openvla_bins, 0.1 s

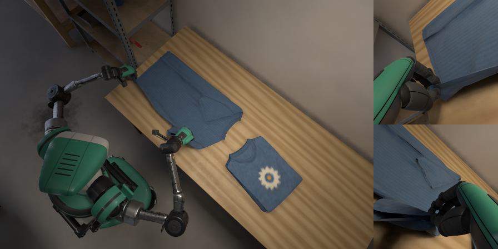R -17 65 1181, 5 25 97, 63 -76 17, 0, tips 15 48 121, 22 57 125, 3 55 124, -12 51 121, -28 53 109. L -332 -279 1369, 2 29 96, -67 72 -20, 0, tips 14 -50 120, 22 -57 126, 3 -57 125, -13 -50 122, -28 -52 109. Base. Camera 2077, 0 -31 -95

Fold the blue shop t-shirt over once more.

133 121 125 129 130 128 0 128 128 128 128 128 128 128 128 128 128 128 128 128 128 128 131 126 126 126 127 128 0 128 128 128 128 128 128 128 128 128 128 128 128 128 128 128 128 128 128
